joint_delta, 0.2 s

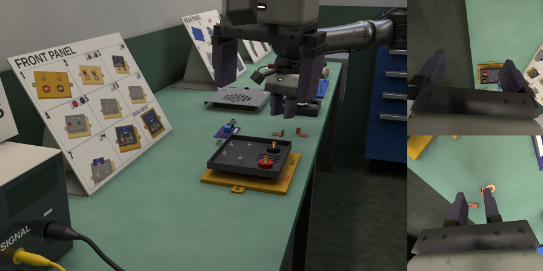R joints 57 79 -63 103 -95 81 -26, 451 -485 76, 6 7 -100, 75 -66 0, 30. L joints 105 30 -87 90 104 -97 123, 547 114 294, 1 -5 -100, 87 -49 4, 94. Torso joints 239. Camera 585 619 410, 6 -94 -34, -100 -7 0

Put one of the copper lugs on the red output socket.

R490497487474474518421500
